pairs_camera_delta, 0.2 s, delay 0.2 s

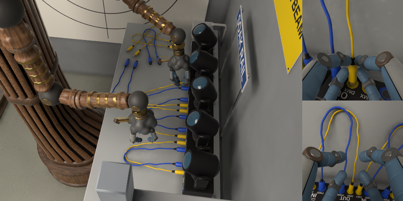R -31 161 1385, 7 56 82, 66 -64 38, 43, tips 0 -31 179, 32 0 179, 1 31 179, -31 0 179. L 168 -102 1681, 10 83 55, -61 -39 69, 19, tips 0 18 178, 17 1 178, 2 -21 177, -22 2 177. Base. Camera 1391, 2 -57 -82

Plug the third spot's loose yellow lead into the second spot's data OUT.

R: position x=+0 y=+0 z=+0 grip=+1 thumb thumb_x=+0 thumb_y=+1 thumb_z=-1 index index_x=+0 index_y=+1 index_z=+0 middle middle_x=+0 middle_y=+0 middle_z=+0 ring ring_x=+0 ring_y=+0 ring_z=+0 | L: position x=+4 y=-2 z=-1 rotation rx=-1.2 ry=+6.4 rz=-8.4 grip=-19 thumb thumb_x=+1 thumb_y=-31 thumb_z=-22 index index_x=-43 index_y=+3 index_z=-36 middle middle_x=-5 middle_y=+39 middle_z=-29 ring ring_x=+40 ring_y=-6 ring_z=-30 | base forward=+0 left=+0 turn_left=+0.0
